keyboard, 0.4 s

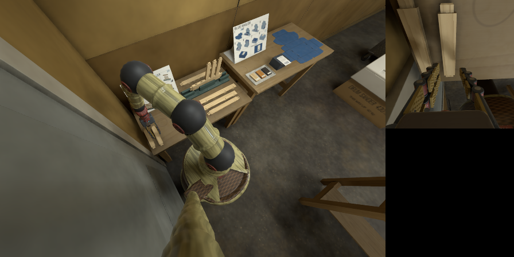R -288 960 363, 22 91 -36, 86 -1 52, 43. Base. Camera 1040, 1 92 39, 100 -1 0

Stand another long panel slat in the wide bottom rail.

> f2 s1
